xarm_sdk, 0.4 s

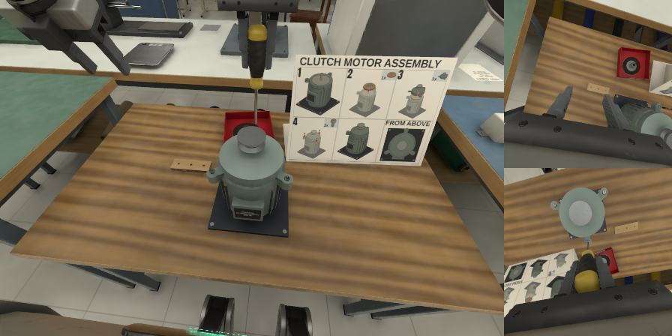R 483 39 336, 0 0 -100, -2 100 0, 29. L 468 320 318, 40 2 -91, 3 -100 0, 56. Base. Head 6 51. Camera 116 8 489, 63 7 -78, 11 -99 0
right.set_servo_cartesian([482.6, 38.8, 335.9, 179.8, 0.0, -178.9])
right.set_gripper_position(224)
left.set_servo_cartesian([468.2, 319.8, 318.2, -179.8, -23.9, 1.6])
left.set_gripper_position(435)
base.move(0.0, 0.0, 0.0)
head.move(6.2, 50.9)

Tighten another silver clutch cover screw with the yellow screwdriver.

right.set_servo_cartesian([482.6, 39.0, 325.7, 179.8, 0.0, -161.0])
right.set_gripper_position(4)
left.set_servo_cartesian([468.2, 319.7, 318.1, -179.8, -23.9, 1.6])
base.move(-0.1, 0.0, 0.0)
